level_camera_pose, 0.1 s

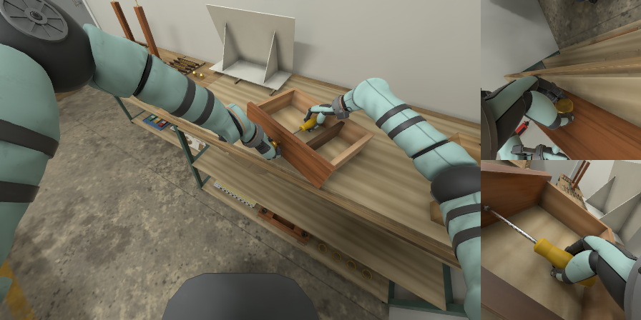R 254 425 469, -18 97 -13, -56 1 83, 0, tips 12 32 104, 17 45 104, 4 41 103. L 106 400 364, 47 48 74, -55 -50 67, 20, tips 13 -23 104, 20 -58 105, 5 -54 105. Base. Head 0 42. Camera 464, 0 80 60, 100 0 0
R563606367482597487444501583000t500500500i500500500m500500500 L526600341547548574445450567020t500500500i500500500m500500500 B500500500 E500500

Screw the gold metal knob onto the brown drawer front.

R563606367482598487444501583000t503515495i500489496 L527600341544545577449442563005t503480494i498516495m500505498
